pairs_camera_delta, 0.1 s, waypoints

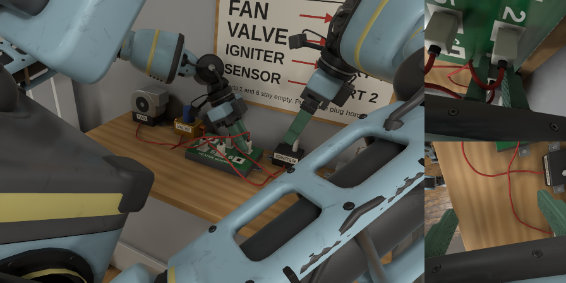R 167 -30 596, -33 74 59, 48 -41 78, 100. L 84 7 794, 46 87 18, 47 -41 78, 17. Base. Camera 433, 5 -87 -49

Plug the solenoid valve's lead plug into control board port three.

R: position x=-1 y=+0 z=+0 rotation rx=+0.4 ry=-0.2 rz=+0.2 | L: position x=+0 y=-3 z=-1 rotation rx=+0.3 ry=-0.2 rz=-0.7 grip=+13 | base forward=+0 left=+0 turn_left=+0.0
